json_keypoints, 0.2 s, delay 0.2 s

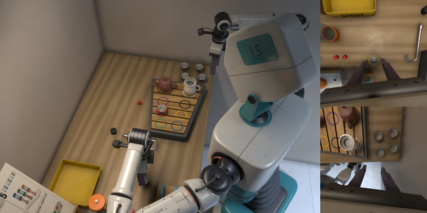R 409 -320 138, 0 0 -100, 33 -94 0, 56. L 318 279 58, 0 0 -100, 58 -81 0, 59. Base. Camera -95 645 1159, 41 -47 -78, -76 -65 -1
{"right": {"points": [408.9, -320.1, 257.9, 396.3, -284.4, 137.8, 421.6, -355.9, 137.9]}, "left": {"points": [318.3, 279.0, 178.5, 340.8, 247.0, 58.3, 294.9, 311.3, 58.6]}, "base": [0.0, 0.0, 0.000]}

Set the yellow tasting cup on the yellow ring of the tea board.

{"right": {"points": [409.6, -320.1, 257.8, 396.9, -284.2, 137.8, 422.2, -355.7, 137.7]}, "left": {"points": [319.2, 278.1, 160.3, 341.7, 246.2, 40.1, 295.8, 310.4, 40.4]}}
